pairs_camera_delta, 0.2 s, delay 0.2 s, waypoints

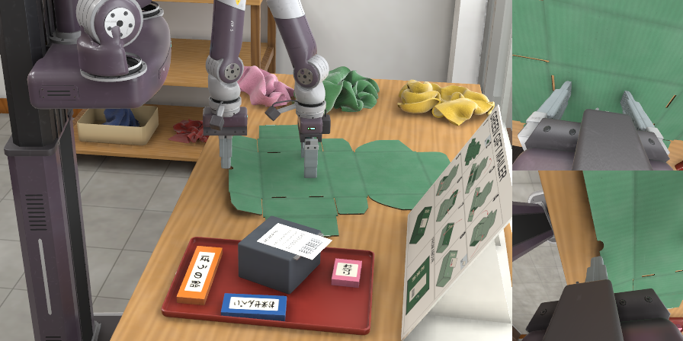R -68 -21 1903, 0 89 45, 100 -1 2, 0. L 122 -19 1976, 0 89 45, 2 45 -89, 94. Base. Camera 896, 0 -89 -45

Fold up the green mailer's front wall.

R: position x=-15 y=+21 z=+11 rotation rx=+0.0 ry=+1.1 rz=+0.5 grip=+1 | L: position x=-1 y=+6 z=+4 rotation rx=+0.1 ry=+0.4 rz=+0.4 grip=+1 | base forward=+0 left=+0 turn_left=+0.0
